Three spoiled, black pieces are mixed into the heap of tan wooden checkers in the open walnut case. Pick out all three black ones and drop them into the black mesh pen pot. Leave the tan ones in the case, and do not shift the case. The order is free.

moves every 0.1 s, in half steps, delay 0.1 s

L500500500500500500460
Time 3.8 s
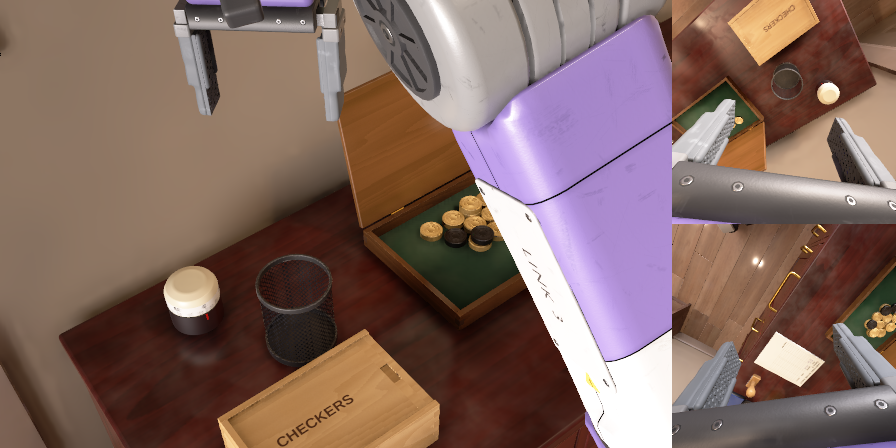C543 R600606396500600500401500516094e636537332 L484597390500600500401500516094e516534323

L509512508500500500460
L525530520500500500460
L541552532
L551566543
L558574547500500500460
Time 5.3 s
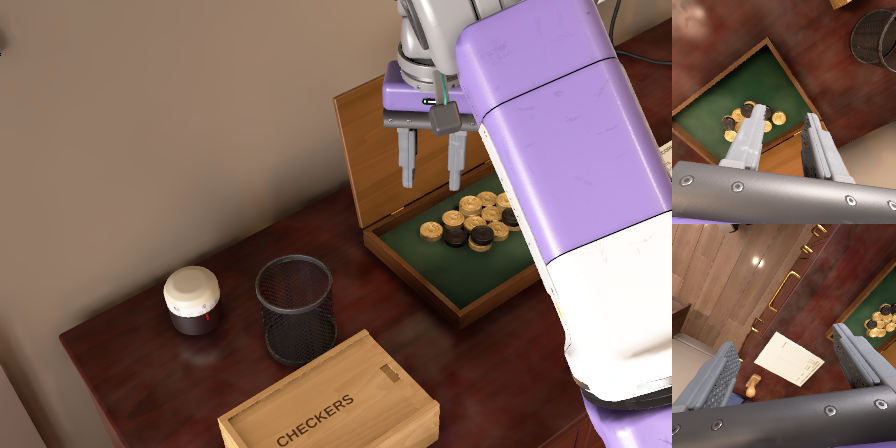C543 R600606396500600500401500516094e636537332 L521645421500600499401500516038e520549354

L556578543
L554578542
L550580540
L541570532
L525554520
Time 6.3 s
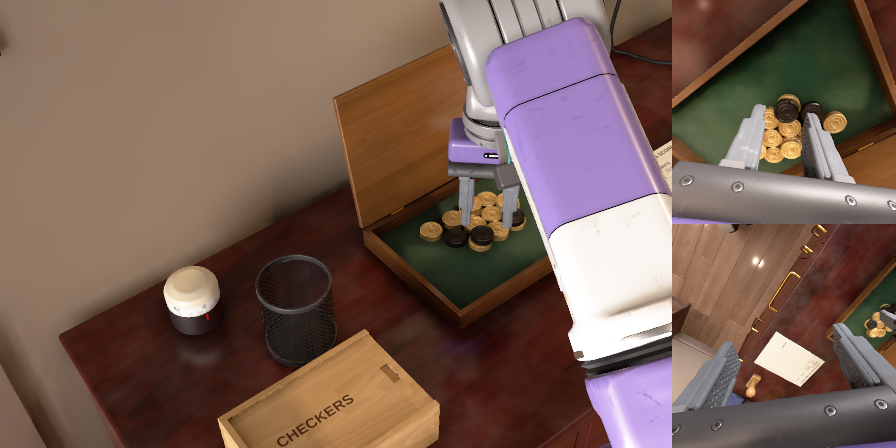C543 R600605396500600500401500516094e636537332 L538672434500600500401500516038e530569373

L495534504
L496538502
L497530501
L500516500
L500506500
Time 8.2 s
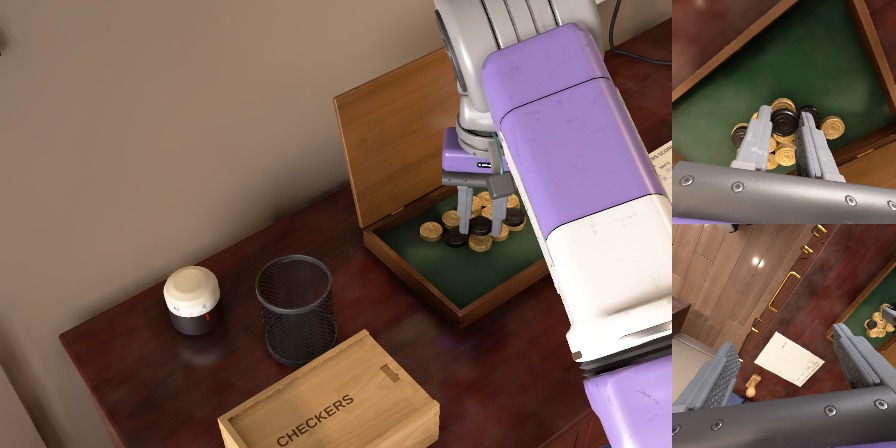C543 R600606396500600500401500516094e636537332 L535674433500600500401500516027e528570373

L419464453498494499500
L415460451500494500500
L418456450500492500500
L420454451499492502500
L420454451499492502500
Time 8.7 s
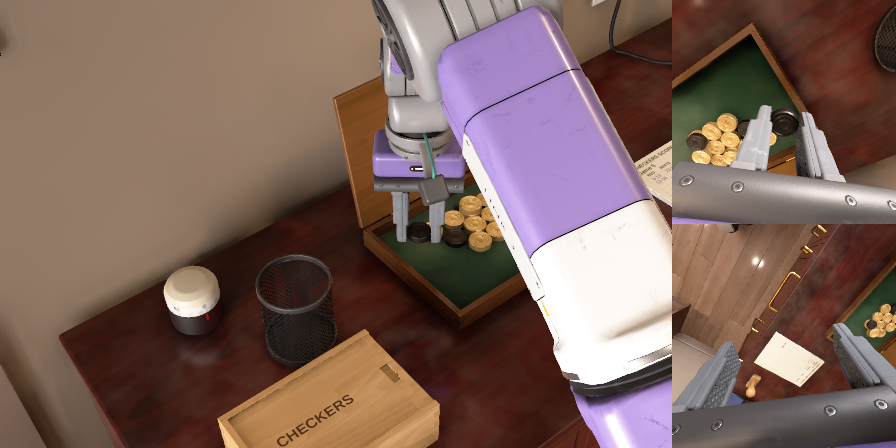C543 R600606396500600500401500516094e636537332 L515664421500600501400500509027e517559362

L415460451500492500500
L412470449498492499500
L413486447498492499500
L416498449500494500500
L435510460500494500500
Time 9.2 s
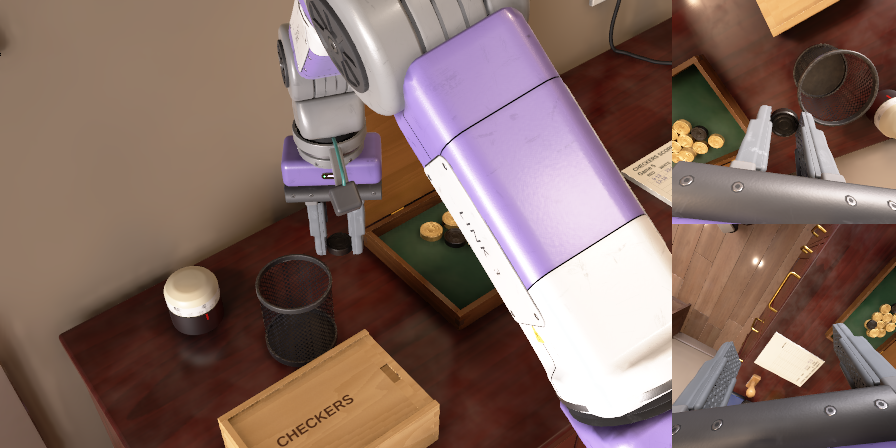C543 R600606396500600500401500516094e636537332 L492655407500600500400500502027e509552349

L457514474
L478510489499498502500
hold
hold
hold
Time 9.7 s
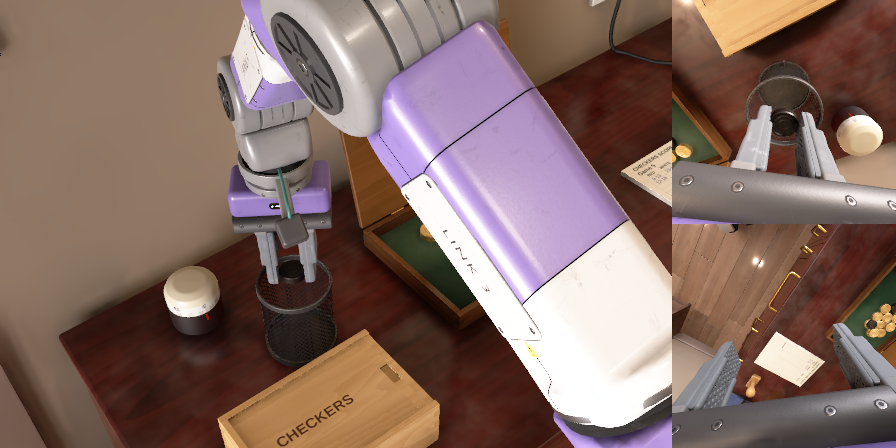C543 R600606396500600500401500516094e636537332 L482657401500600500400500499027e506552347

L500502500500500500511
hold
hold
hold
hold
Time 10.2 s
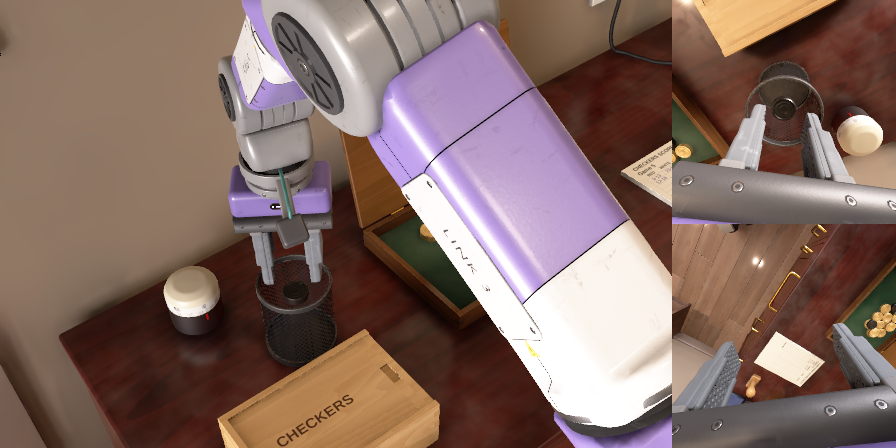C543 R600606396500600500401500516094e636537332 L482657401500600500400500499038e506552347

hold
hold
hold
hold
L522492514
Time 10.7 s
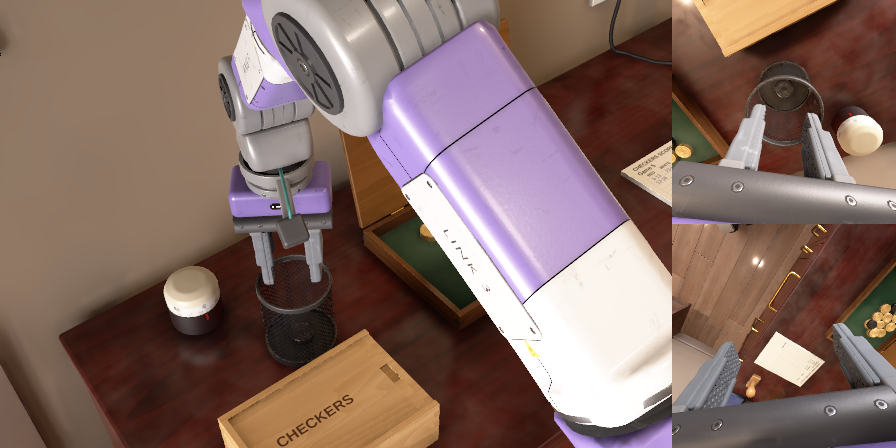C543 R600606396500600500401500516094e636537332 L482657401500600500400500499038e506552347

L548486529
L572486544
L586492550500498500500
L594500557
L594508557501498498500
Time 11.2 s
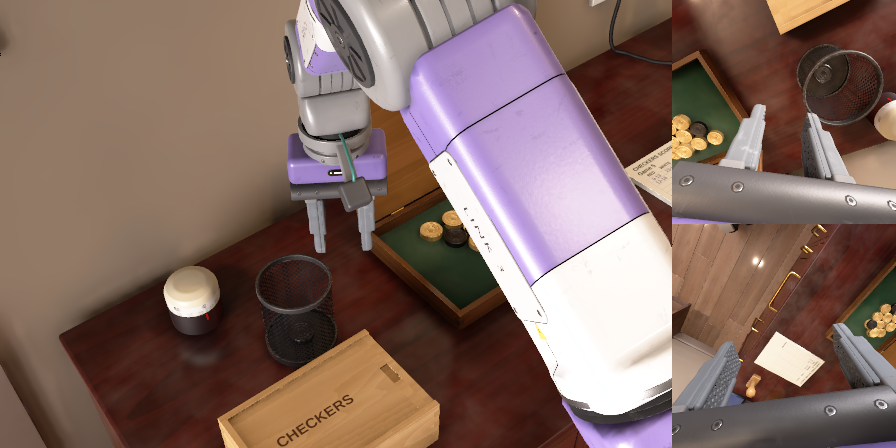C543 R600606396500600500401500516094e636537332 L498655411500600500400500498038e511552351

L592518556e528524543
L591526555
L587534553500498500500
L587538553
L588538551
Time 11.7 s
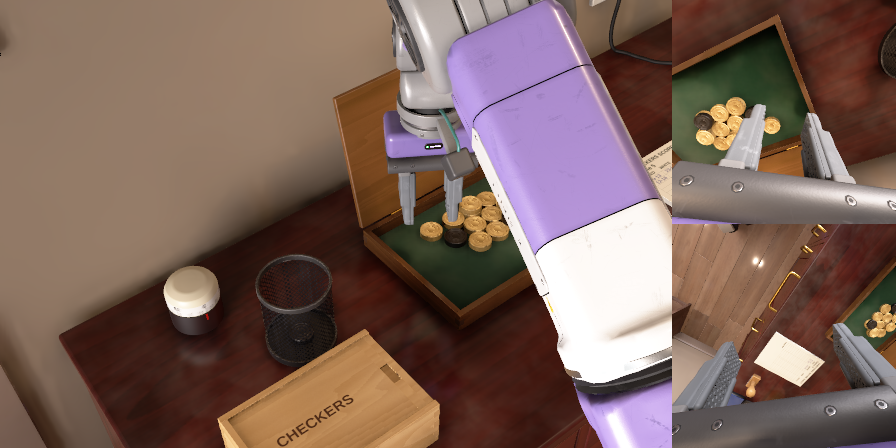C543 R600606396500600500401500516094e636537332 L522661426500600500400500497038e520558363

L588538551500498500500
L585538552
L580538549
L560536536
L538530523
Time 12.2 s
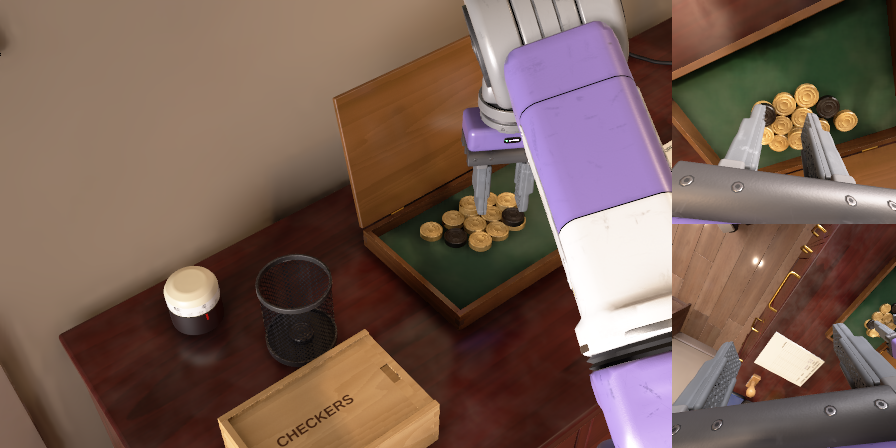C543 R600606396500600500401500516094e636537332 L544671439500600499400500496038e534572376

L515518509
L505506503
hold
hold
L499512502
L501522503
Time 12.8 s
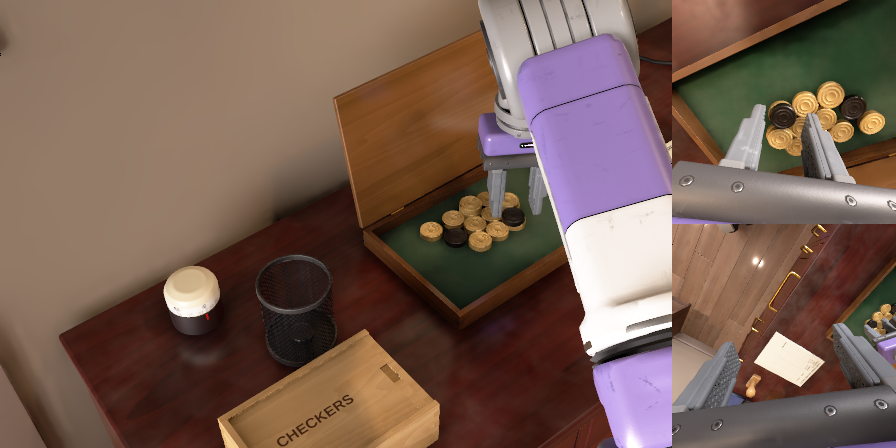C543 R600606396500600500401500516094e636537332 L548674441500600500400500496038e537576378

L502524501
L502518501
L500510500
hold
hold
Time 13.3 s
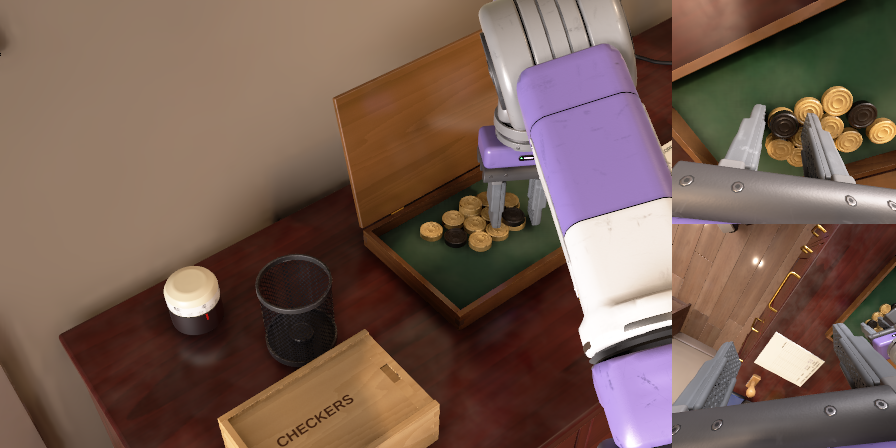C543 R600606396500600500401500516094e636537332 L548679441500600500400500496038e538580380

L500500500500498500480
hold
L500500500500500500500
hold
hold
hold
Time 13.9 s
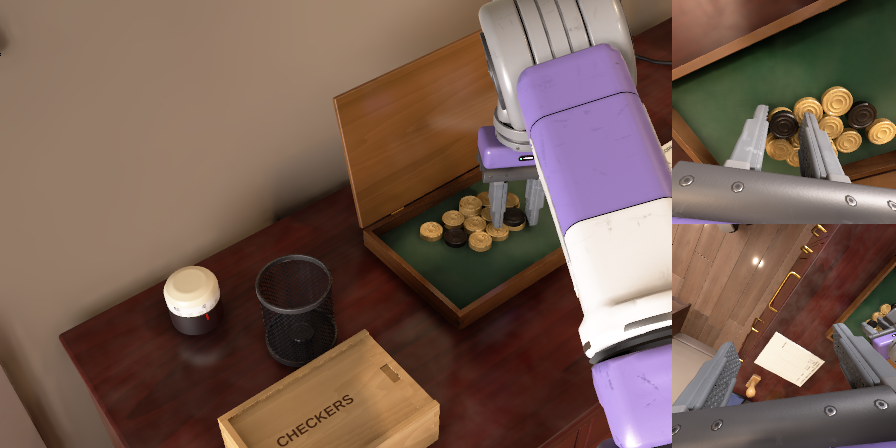C543 R600606396500600500401500516094e636537332 L548679441500600500400500495028e538579380

hold
hold
L500482500
L495466497
L474464484500502500500
L450472467500504500500
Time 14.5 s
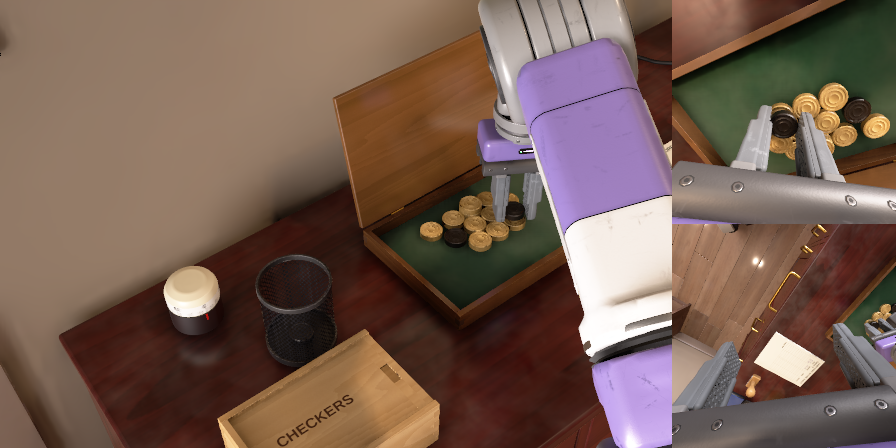C543 R600606396500600500401500516094e636537332 L547676441500600500400500495027e537577379

L428470456500506500500
L418466450498506499500
L416460449498506499500
L416458449498506499500
L418454450500508500500
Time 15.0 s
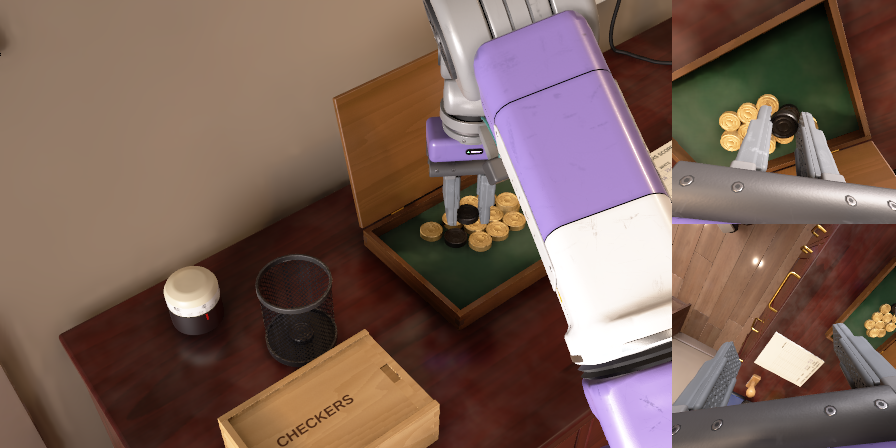C543 R600606396500600500401500516094e636537332 L529667430501600500400501500027e525564369

L419454448500508500500
L417460447499506502500
L413468447499506502500
L411480446500506500500
L409490445500506500500
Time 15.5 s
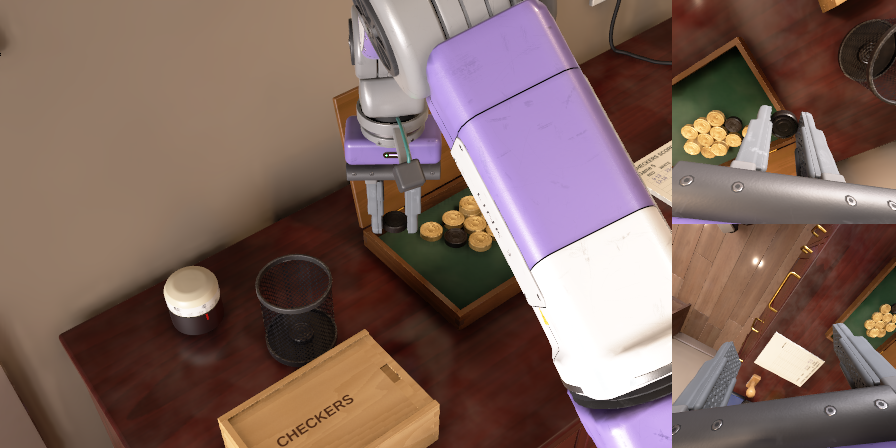C543 R600606396500600500401500516094e636537332 L507656416500600500400500507027e514554355

L409500445499506502500
L415506448499506502500
L432512458500504500500
L452512471500504500500
L476508485
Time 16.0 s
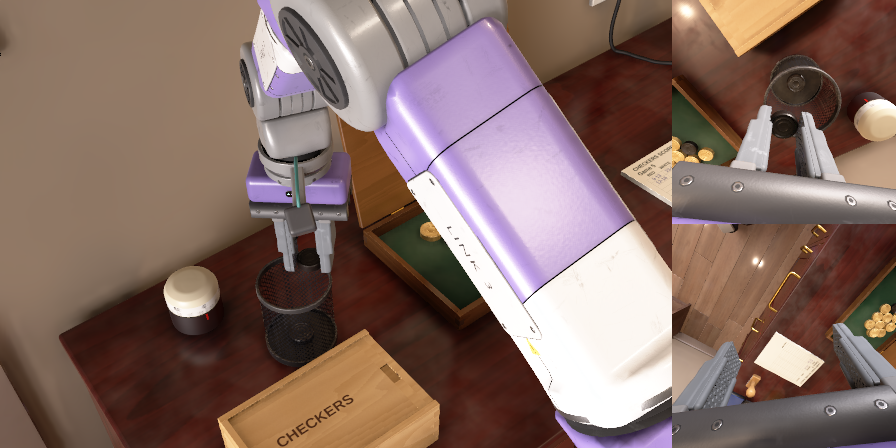C543 R600606396500600500401500516094e636537332 L485656402500600500401500512027e506552346

hold
hold
hold
L500500500500500500511
hold
hold
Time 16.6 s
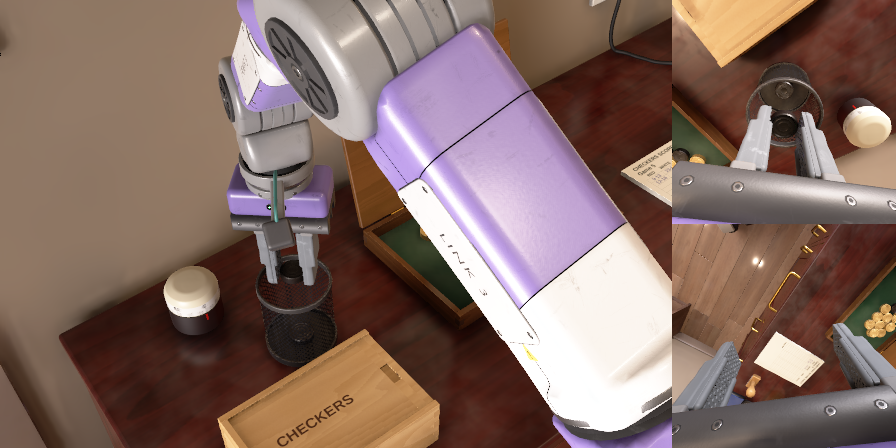C543 R600606396500600500401500516094e636537332 L482657400500600500401500513027e505552346

hold
hold
hold
hold
hold
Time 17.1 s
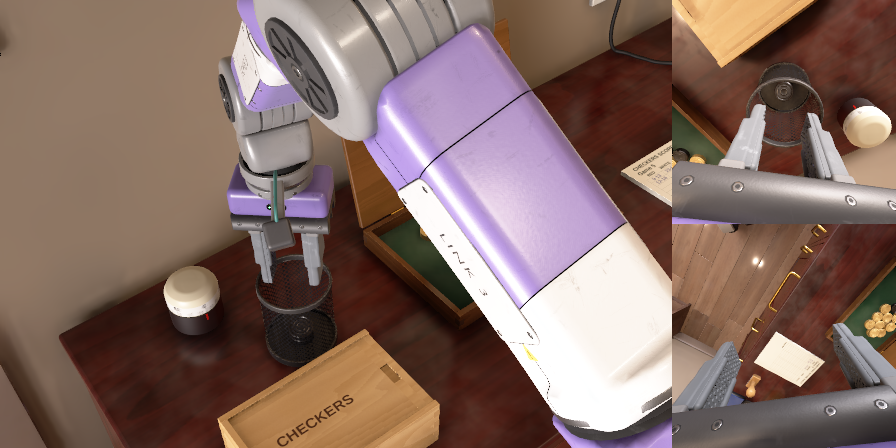C543 R600606396500600500401500516094e636537332 L482657400500600500401500513038e505552346

hold
L520488512500502500497
L544478527500504500500
L570482543500508500500
L585496552500510500500
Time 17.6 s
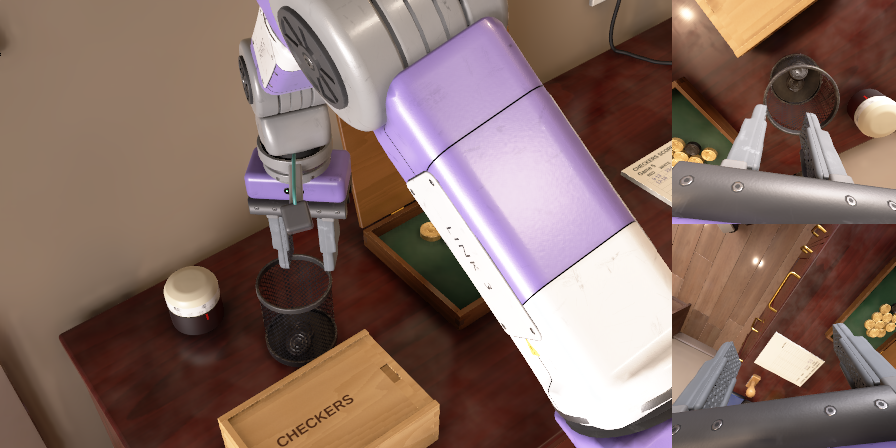C543 R600605396500600500401500516094e636537332 L488654404500600500401500515035e507551346

L591516558500510500500
L591532558500510500500
L589544554500510500500
L585552552500510500500
L582558550500512500500
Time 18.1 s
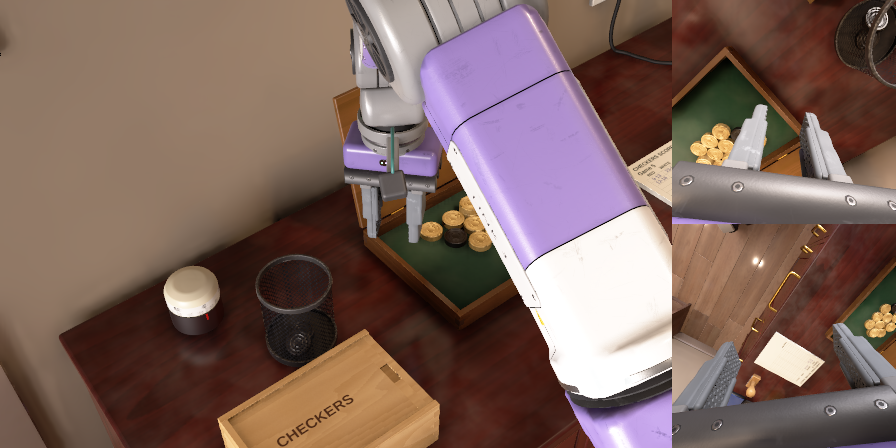C543 R600606396500600500401500516094e636537332 L512661419500600500403500524035e515556358

L577558547500510500500
L556550534501508498500
L531540521e509534524
L511522509e498518511
L502508501500502500500
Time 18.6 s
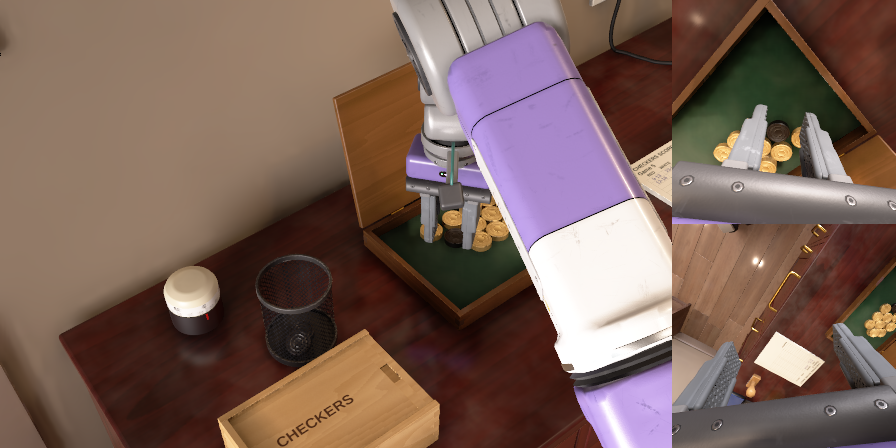C543 R600606396500600500401500516094e636537332 L527674428500600500405500531035e522568370

hold
hold
L500518500
L500534500
L501536498
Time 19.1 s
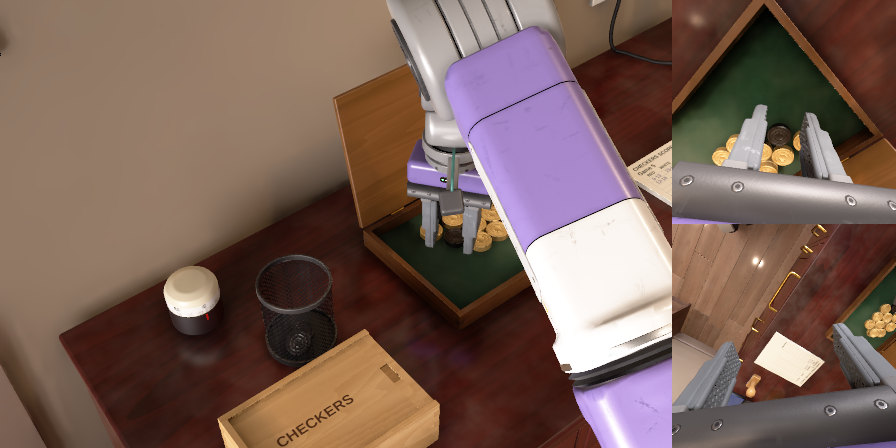C543 R600606396500600500401500516094e636536332 L527677428500600500405500532035e522569371

L502526501
L504516509
L506506520
L509500524
L508500521
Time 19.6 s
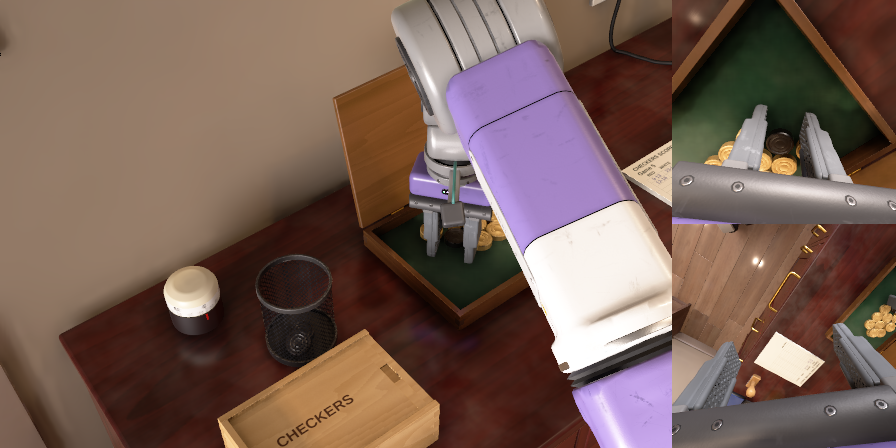C543 R600606396500600500401500516094e636536332 L528682431500600500405500532035e523574374

L505498515
hold
hold
L500500500502498501483
hold
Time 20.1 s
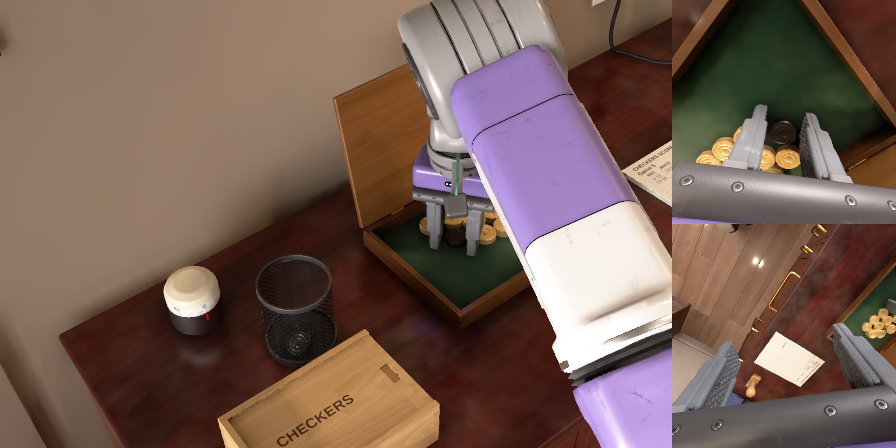C543 R600606396500600500401500516094e636536332 L528681433500600500405500532035e524576375

L500500500500500500500
hold
hold
hold
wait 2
L500478500
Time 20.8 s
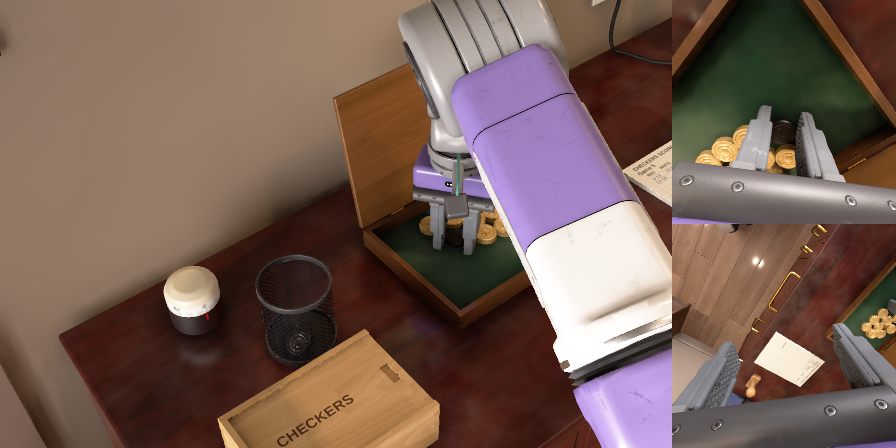C543 R600606396500600500401500516094e636536332 L529681433500600500405500531027e524576375

L497458498
L489452491
L475460480
L453458466
L435454453
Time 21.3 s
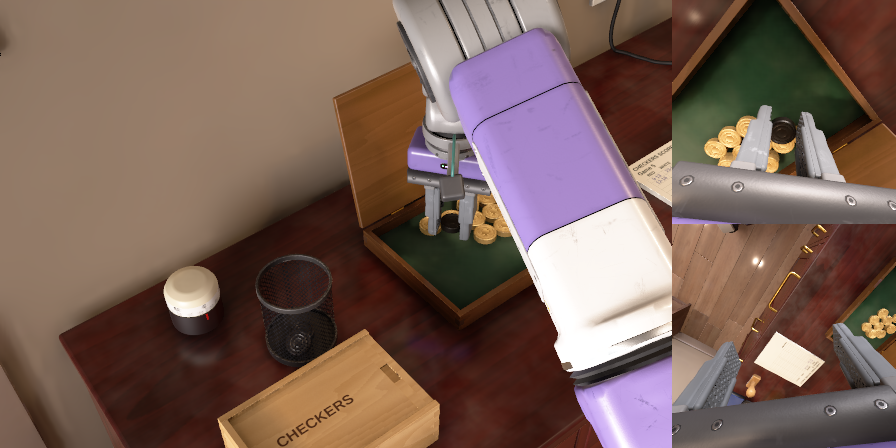C543 R600606396500600500401500516094e636536332 L526673431500600500405500531027e522569371

L427450446
L426448445
L424450444
L422452443
L422462440
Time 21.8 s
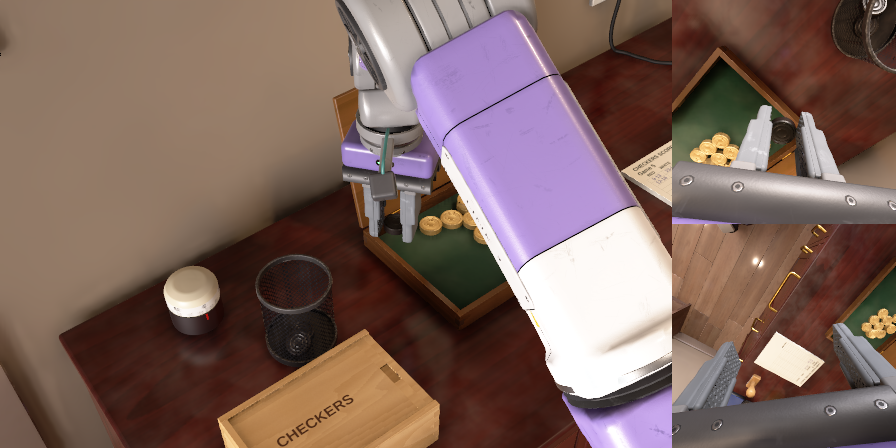C543 R600606396500600500401500516094e636536332 L507659418500600500405500531027e513557357

L420474439
L417490440
L422504443
L442516457
L465520474
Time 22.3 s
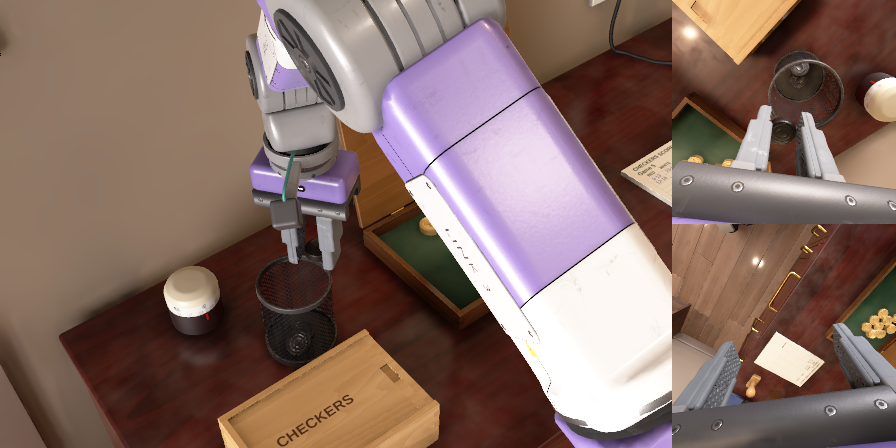C543 R600606396500600500401500516094e636536332 L486654402500600500405500531027e506551345

L486514489
L497506498
hold
hold
L500500500500500500511
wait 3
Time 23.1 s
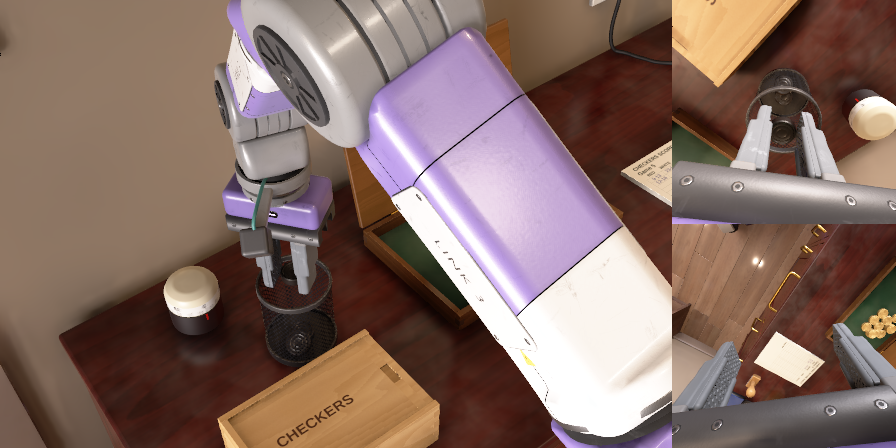C543 R600606396500600500401500516094e636536332 L481657398500600500405500531027e504552344

hold
hold
hold
hold
L504478493
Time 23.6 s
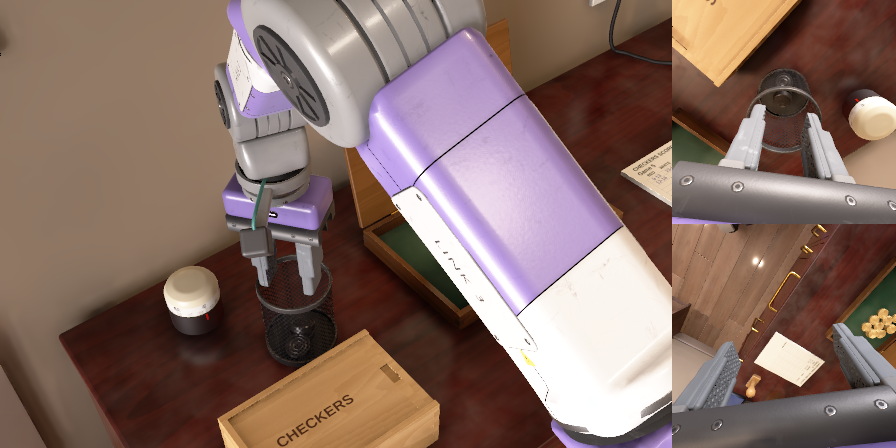C543 R600606396500600500401500516094e636536332 L482657398500600500405500531038e504552344

L512454484500500500540
L523434470500500500540
L530432458500500500540
L529442459500500500540
L521460469500500500534
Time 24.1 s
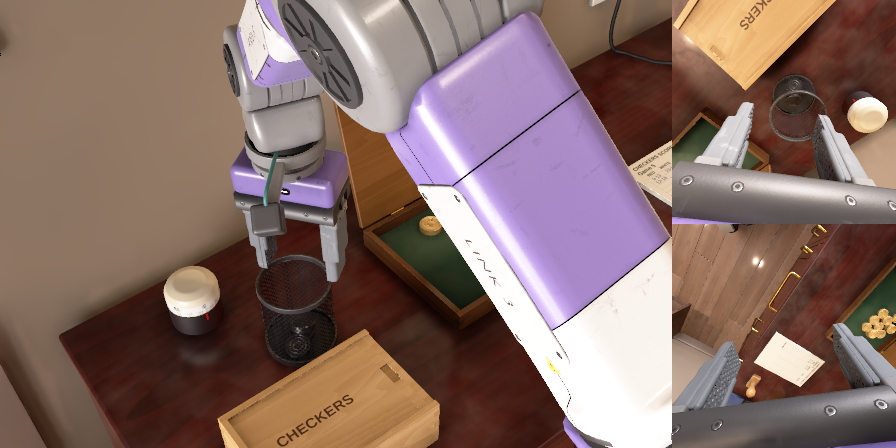C543 R600606396500600500401500516094e636536332 L487643391500600500405500531068e508543335

L510480483
L503494495
hold
hold
hold
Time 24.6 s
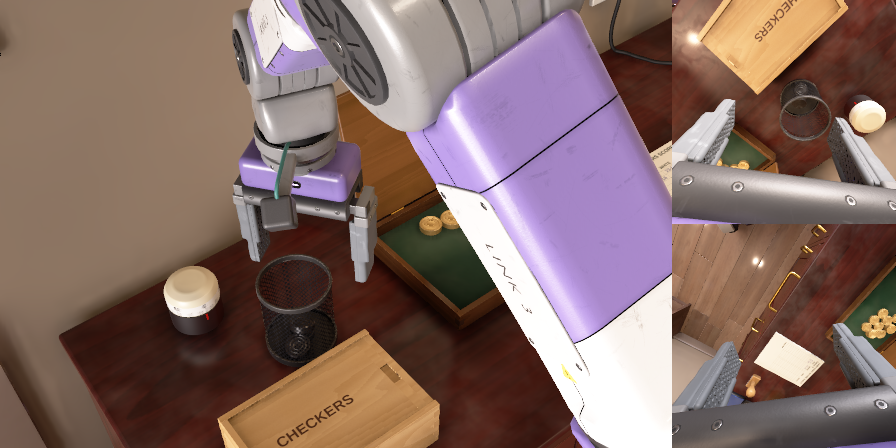C543 R600606396500600500401500516094e636536332 L489640388500600500405500531094e511539330

hold
hold
hold
hold
hold
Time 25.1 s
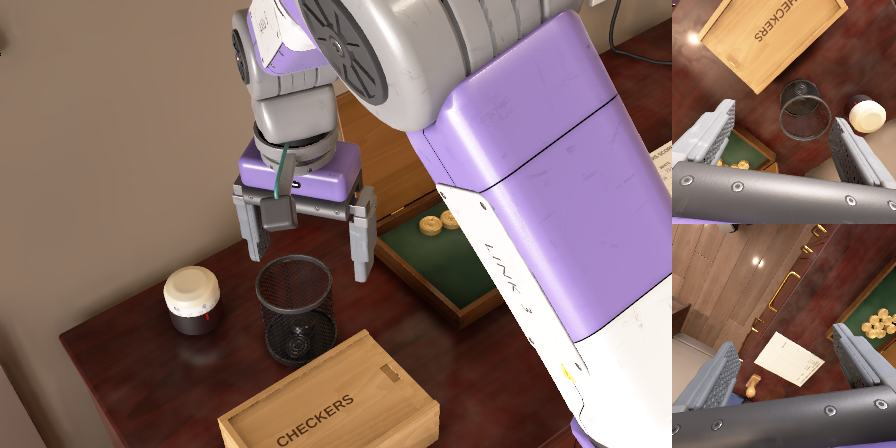C543 R600606396500600500401500516094e636536332 L489640388500600500405500531094e511539330

hold
hold
hold
hold
hold
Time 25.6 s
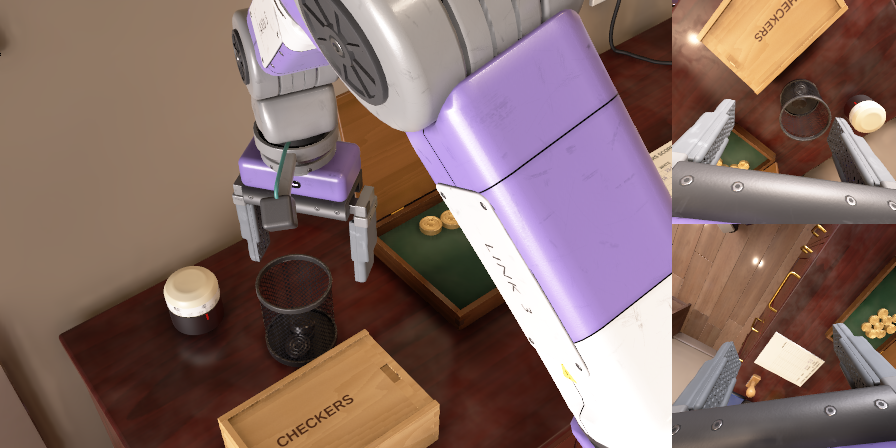C543 R600606396500600500401500516094e636536332 L489640388500600500405500531094e511539330

done
